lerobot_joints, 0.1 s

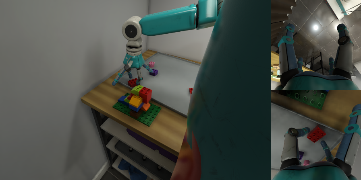R joints 14 59 -30 88 60 -76 46, 381 -476 34, 0 0 -100, 89 -46 0, 45, tips 0 -30 123, 96 0 108, 0 29 123, -96 0 109. L joints -55 49 40 137 -113 93 -88, 99 518 185, 0 0 -100, 0 -100 0, 126, tips 0 73 123, 73 0 123, 0 -73 123, -73 0 123. Torso joints 591. Base. Head -58 40. Camera 121 -72 375, 41 -65 -64, -85 -53 0
{"right_j1.pos": 14.3, "right_j2.pos": 59.0, "right_j3.pos": -30.1, "right_j4.pos": 88.4, "right_j5.pos": 59.9, "right_j6.pos": -76.5, "right_j7.pos": 45.6, "right_grip.pos": 36, "right_thumb_x.pos": 0.0, "right_thumb_y.pos": -29.5, "right_thumb_z.pos": 123.1, "right_index_x.pos": 96.2, "right_index_y.pos": 0.0, "right_index_z.pos": 108.5, "right_middle_x.pos": 0.0, "right_middle_y.pos": 29.3, "right_middle_z.pos": 123.1, "right_ring_x.pos": -95.7, "right_ring_y.pos": 0.0, "right_ring_z.pos": 109.0, "left_j1.pos": -54.7, "left_j2.pos": 49.4, "left_j3.pos": 40.0, "left_j4.pos": 137.3, "left_j5.pos": -113.2, "left_j6.pos": 93.3, "left_j7.pos": -87.5, "left_grip.pos": 100, "left_thumb_x.pos": 0.0, "left_thumb_y.pos": 72.7, "left_thumb_z.pos": 123.1, "left_index_x.pos": 72.8, "left_index_y.pos": 0.0, "left_index_z.pos": 123.1, "left_middle_x.pos": 0.0, "left_middle_y.pos": -72.8, "left_middle_z.pos": 123.1, "left_ring_x.pos": -72.8, "left_ring_y.pos": 0.0, "left_ring_z.pos": 123.1, "t1.pos": 590.9, "forward.pos": 0.0, "left.pos": 0.0, "turn_left.pos": 0.0, "pan.pos": -57.9, "tilt.pos": 40.0}

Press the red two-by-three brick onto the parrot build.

{"right_j1.pos": 14.3, "right_j2.pos": 57.9, "right_j3.pos": -30.6, "right_j4.pos": 86.9, "right_j5.pos": 59.1, "right_j6.pos": -75.5, "right_j7.pos": 45.0, "right_grip.pos": 36, "right_thumb_x.pos": 0.0, "right_thumb_y.pos": -29.3, "right_thumb_z.pos": 123.3, "right_index_x.pos": 95.7, "right_index_y.pos": 0.0, "right_index_z.pos": 109.0, "right_middle_x.pos": 0.0, "right_middle_y.pos": 28.6, "right_middle_z.pos": 122.7, "right_ring_x.pos": -95.4, "right_ring_y.pos": 0.0, "right_ring_z.pos": 108.8, "left_j1.pos": -54.7, "left_j2.pos": 49.4, "left_j3.pos": 40.0, "left_j4.pos": 137.3, "left_j5.pos": -113.2, "left_j6.pos": 93.3, "left_j7.pos": -87.5, "left_grip.pos": 100, "left_thumb_x.pos": 0.0, "left_thumb_y.pos": 72.7, "left_thumb_z.pos": 123.1, "left_index_x.pos": 72.8, "left_index_y.pos": 0.0, "left_index_z.pos": 123.1, "left_middle_x.pos": 0.0, "left_middle_y.pos": -72.8, "left_middle_z.pos": 123.1, "left_ring_x.pos": -72.8, "left_ring_y.pos": 0.0, "left_ring_z.pos": 123.1, "t1.pos": 591.0, "forward.pos": -0.1, "left.pos": 0.0, "turn_left.pos": 0.0, "pan.pos": -57.9, "tilt.pos": 39.9}
